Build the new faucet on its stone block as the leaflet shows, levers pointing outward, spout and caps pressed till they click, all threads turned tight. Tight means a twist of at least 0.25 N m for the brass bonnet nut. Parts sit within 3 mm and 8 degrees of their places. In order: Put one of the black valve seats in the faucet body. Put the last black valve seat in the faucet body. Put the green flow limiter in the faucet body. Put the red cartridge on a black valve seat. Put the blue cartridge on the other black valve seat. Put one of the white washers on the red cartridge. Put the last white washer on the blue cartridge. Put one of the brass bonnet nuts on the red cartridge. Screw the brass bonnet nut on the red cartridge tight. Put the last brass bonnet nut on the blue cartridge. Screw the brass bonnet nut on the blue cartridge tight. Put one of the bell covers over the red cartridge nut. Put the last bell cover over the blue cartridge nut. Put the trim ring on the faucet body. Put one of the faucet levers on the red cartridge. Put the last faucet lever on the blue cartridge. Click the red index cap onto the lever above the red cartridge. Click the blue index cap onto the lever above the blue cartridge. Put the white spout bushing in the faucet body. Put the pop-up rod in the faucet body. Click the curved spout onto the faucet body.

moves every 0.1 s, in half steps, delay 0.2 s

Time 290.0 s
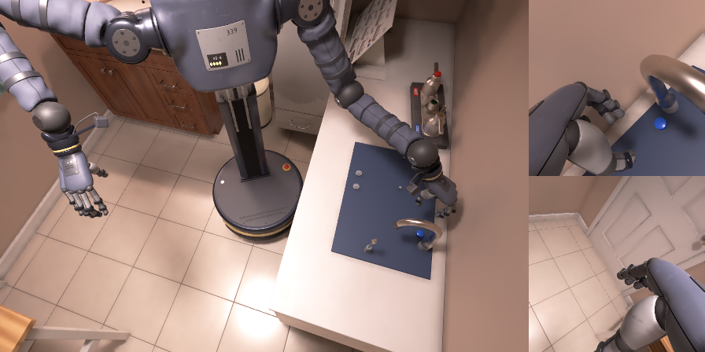C561 R377675336500600500522500402096t515488623i521606624m504606625r487607622l472604602e334578411 L610728339497600496416500554044t515483625i524424626m506424625r490460566l478461560e554689426

L495540482
L498520492
hold
hold
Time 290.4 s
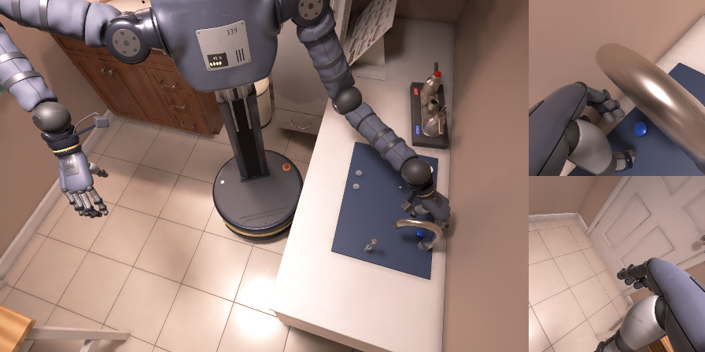C561 R377675336500600500522500402096t515488623i521606624m504606625r487607622l472604602e334578411 L608738333497600496416500554044t515483625i524424626m506424625r490460566l478461560e551689420

hold
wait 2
L498510496
L496522492
L497530486
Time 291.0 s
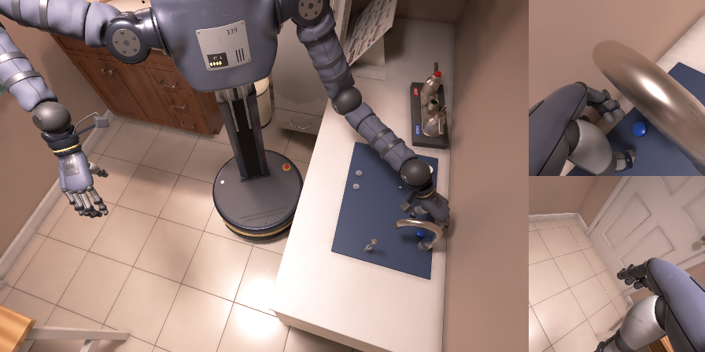C561 R377675336500600500522500402096t515488623i521606624m504606625r487607622l472604602e334578411 L608739333498600495416500554044t515483625i524424626m506424625r490460566l478461560e551689419

L497532484500502500500
L499530488
L498526494
L500522498
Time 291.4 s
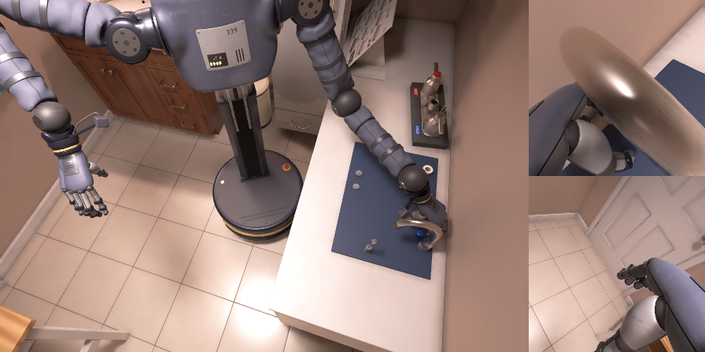C561 R377675336500600500522500402096t515488623i521606624m504606625r487607622l472604602e334578411 L608744330497600495416500555044t515483625i524424626m506424625r490460566l478461560e550688416

L500518500
L500510500
hold
L500502500
